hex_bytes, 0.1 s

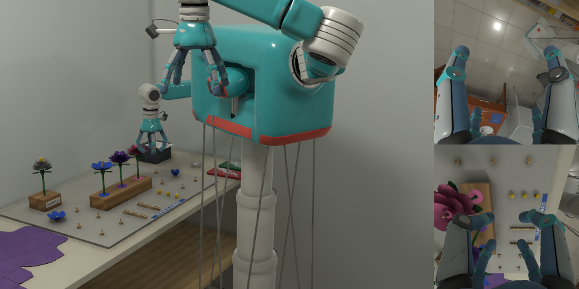R -244 598 1938, 0 100 2, 26 2 -97, 52, tips 0 -32 123, 33 0 123, 0 33 123, -33 0 123. L -43 197 1083, 0 100 0, -57 0 82, 126, tips 0 73 123, 73 0 123, 0 -73 123, -73 0 123. Base. Camera 1590, 0 29 96, 100 0 0

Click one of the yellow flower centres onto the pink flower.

84D80491D80080080096E800800800800800800800800800800800800800800800800800800000800800800800800800800800800800800800800800800
